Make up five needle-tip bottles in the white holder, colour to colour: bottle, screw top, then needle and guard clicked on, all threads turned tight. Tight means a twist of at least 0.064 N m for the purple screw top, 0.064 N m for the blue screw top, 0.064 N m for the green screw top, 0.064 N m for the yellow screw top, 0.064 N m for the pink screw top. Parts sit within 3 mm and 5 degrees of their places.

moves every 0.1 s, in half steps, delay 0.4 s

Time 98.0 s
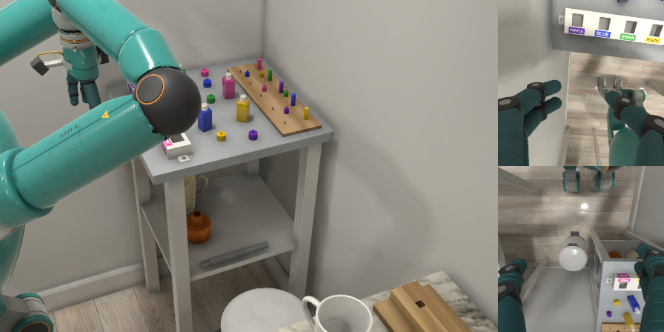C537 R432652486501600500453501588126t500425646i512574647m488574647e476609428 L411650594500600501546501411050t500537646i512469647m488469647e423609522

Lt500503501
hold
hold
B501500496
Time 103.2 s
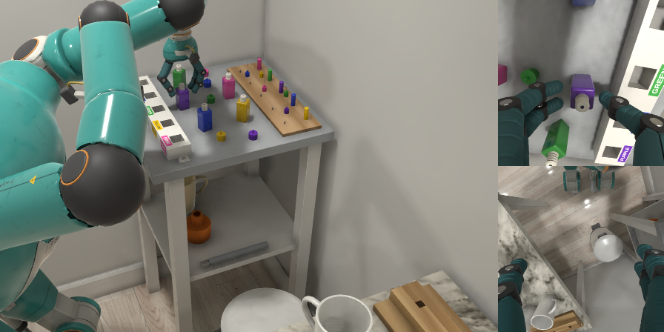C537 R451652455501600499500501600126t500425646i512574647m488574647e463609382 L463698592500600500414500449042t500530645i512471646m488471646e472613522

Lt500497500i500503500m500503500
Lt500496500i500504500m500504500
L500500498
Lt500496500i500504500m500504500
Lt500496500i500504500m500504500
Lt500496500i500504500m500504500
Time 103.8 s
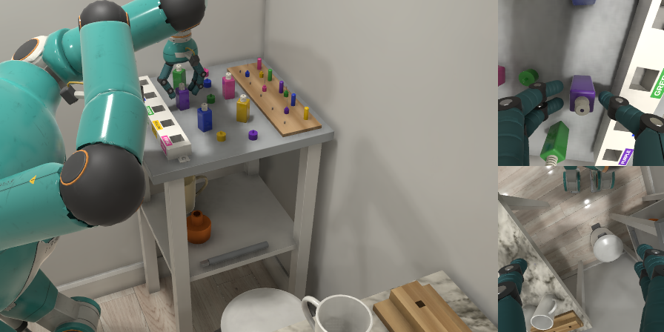C537 R451652455501600499500501600126t500425646i512574647m488574647e463609382 L463699592500600500414500449040t500529645i512472646m488472646e472614523

Lt500496500i500504500m500504500
Lt500496500i500504500m500504500
Lt500496500i500504500m500504500
Lt500499500i500501500m500501500
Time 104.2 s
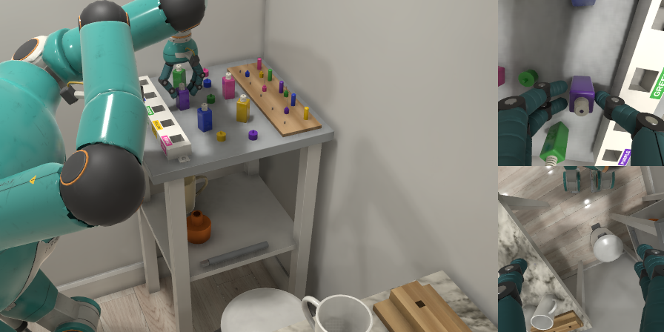C537 R451652455501600499500501600126t500425646i512574647m488574647e463609382 L463699592500600500414500449030t500524645i512477646m488477646e472614522

Lt500495498i500503499m500503499
Lt500491497i500506498m500506498
Lt500490496i500507497m500507497
Lt500490497i500508498m500508498
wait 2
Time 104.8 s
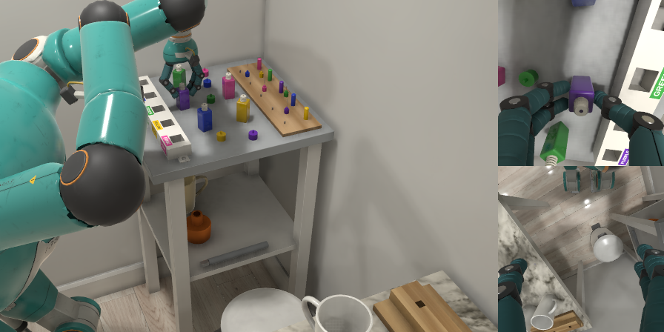C537 R451652455501600499500501600126t500425646i512574647m488574647e463609382 L463699592500600500414500449025t500522645i512479646m488479647e472614522

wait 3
L500498500
L500496500
L500488500
L498478502
L485468511e487476511
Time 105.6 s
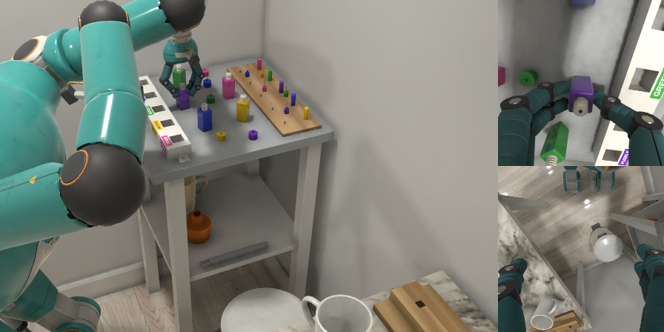C537 R451652455501600499500501600126t500425646i512574647m488574647e463609382 L463699592500600500414500449023t500521645i512480646m488480646e472614522

L468462523500504500500
L446466537500506500500
L434474545500508500500
L429480549500508500500
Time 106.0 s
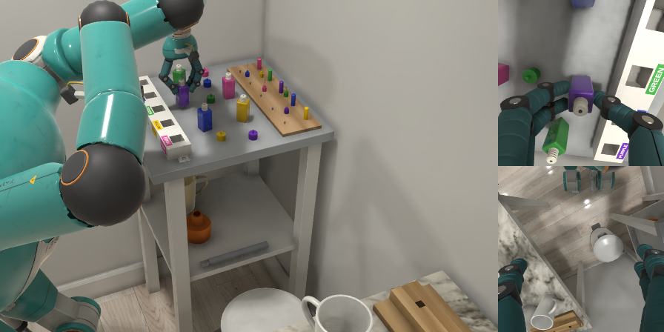C537 R451652455500600499500501600126t500425646i512574647m488574647e463609382 L463695592500600500414500449023t500521645i512480646m488480646e472612522

L429482549500506500500
L434488546500506502500e491500559
L444492540500508502500e496510552
L461502526500506500500e495508538
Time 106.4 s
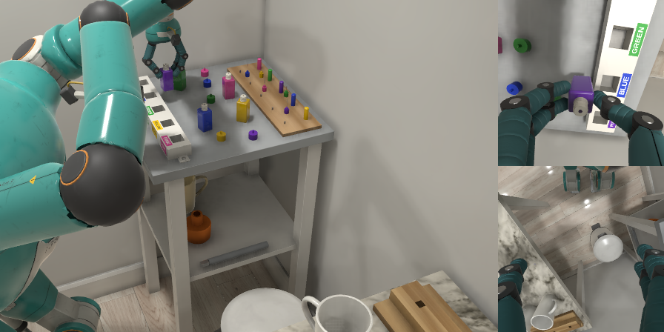C537 R451652455500600499500501600126t500425646i512574647m488574647e463609382 L450688601500600500412500453023t500521645i512480646m488480646e468606530

L480508514500504500500
L493506505
hold
hold
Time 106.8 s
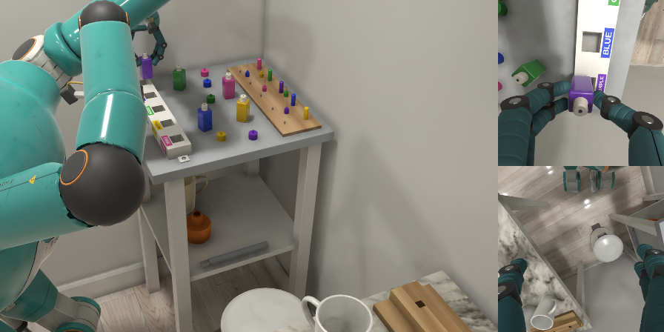C537 R451652455501600499500501600126t500425646i512574647m488574647e463609382 L437686610500600499409500458023t500521645i512480646m488480646e465605544

L500500500
hold
L497502497
L495506495500496500500
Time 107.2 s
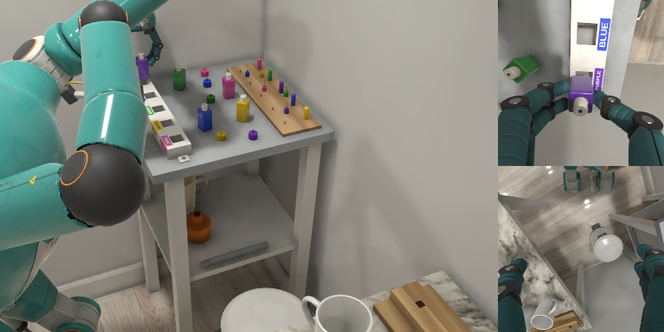C537 R451652455501600499500501600126t500425646i512574647m488574647e463609382 L435687611500600500409500459023t500521645i512480646m488480646e465606547

L497508497
L498508500
L500510500
L500510500
L500510500
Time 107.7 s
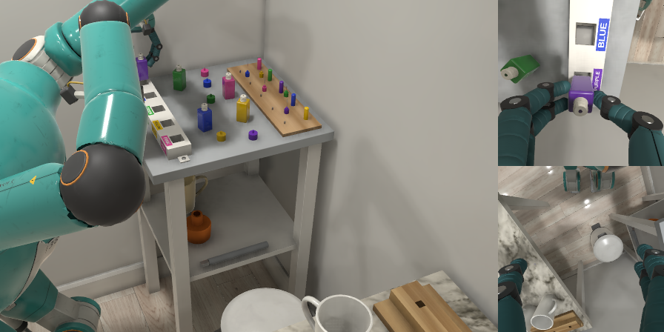C537 R451652455501600499500501600126t500425646i512574647m488574647e463609382 L434688610500600500409500458023t500521645i512480646m488480646e465606547

L500510500
L500510500
L500510500
L500510500
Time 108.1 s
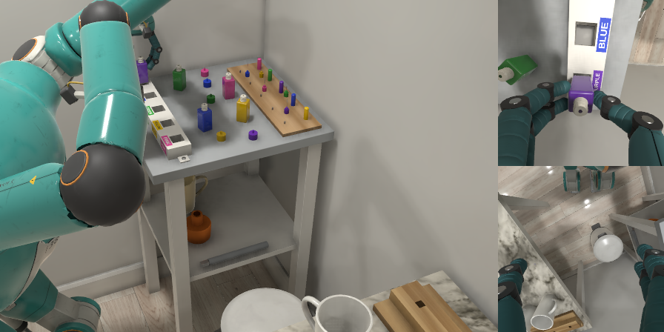C537 R451652455501600499500501600126t500425646i512574647m488574647e463609382 L434690610500600500409500458023t500521645i512480646m488480646e465606547

L500510500
L500510500
L500510500
L500510500
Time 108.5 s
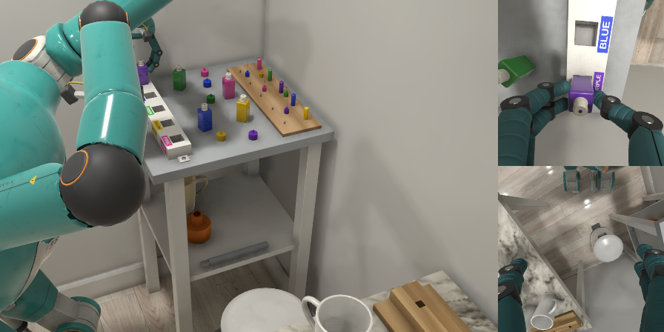C537 R451652455501600499500501600126t500425646i512574647m488574647e463609382 L434692610500600500409500458023t500521645i512480646m488480646e466607548

L500510500
L500508500
L500506500
L500506500
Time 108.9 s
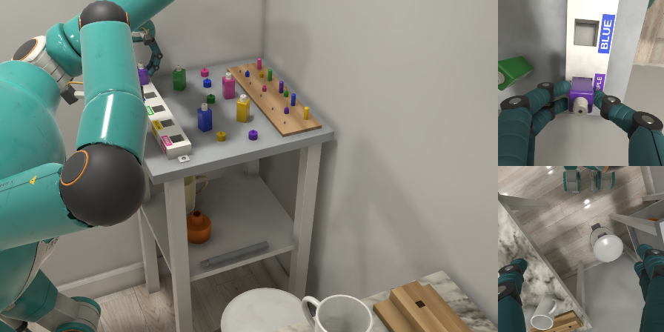C537 R451652455501600499500501600126t500425646i512574647m488574647e463609382 L434695610500600500409499458023t500521645i512480646m488480646e466608549

L500506500
L500504500
L500500500
hold
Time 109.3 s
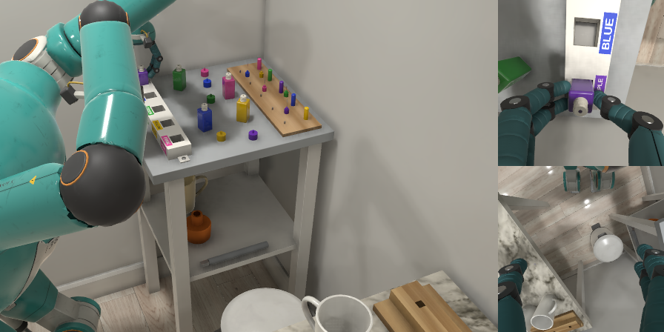C537 R451652455501600499500501600126t500425646i512574647m488574647e463609382 L434697610500600499409500458023t500521645i512480646m488480646e466609550

hold
hold
hold
hold
Lt500493498i500506498m500506498
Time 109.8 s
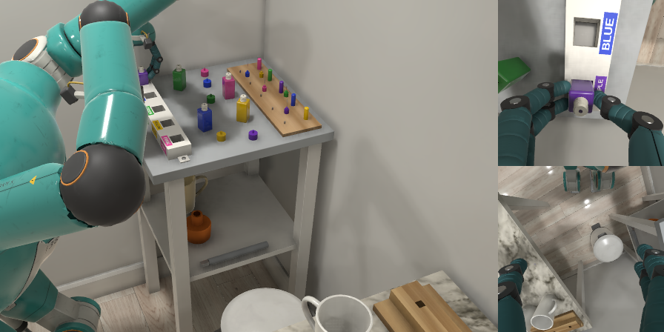C537 R451652455501600499500501600126t500425646i512574647m488574647e463609382 L434697610500600500409500458023t500521645i512480646m488480646e466609549

Lt500498499i500502499m500502499
Lt500501500i500499500m500499500
Lt500502500i500498500m500498500
Lt500503500i500496500m500496500
Lt500504500i500495500m500495500
Lt500507500i500493500m500493500
Li500494500m500494500
hold
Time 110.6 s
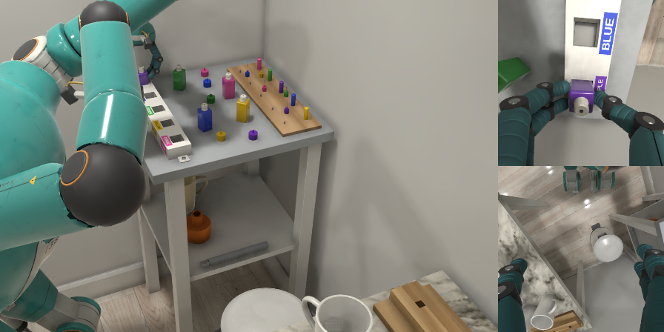C537 R451652455501600499500501600126t500425646i512574647m488574647e463609382 L434697610500600500409500458027t500523645i512479646m488479646e466609549

hold
hold
hold
L500498500
